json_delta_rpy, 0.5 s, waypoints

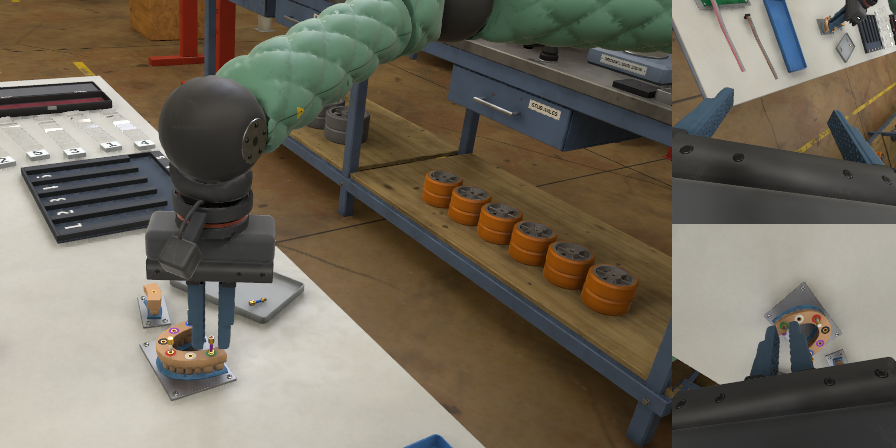R 931 -493 851, 0 0 -100, 79 -61 0, 13. L 799 32 1056, 27 -69 -67, -65 -64 40, 110. Camera 1231 -39 1255, -63 -63 -45, -73 67 9

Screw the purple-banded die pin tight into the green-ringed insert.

{"right": {"position": {"x": 0.1, "y": 0.0, "z": -1.5}, "rotation": {"roll": 0.2, "pitch": -0.1, "yaw": 65.0}}, "left": {"position": {"x": 0.4, "y": 0.3, "z": -1.4}}}
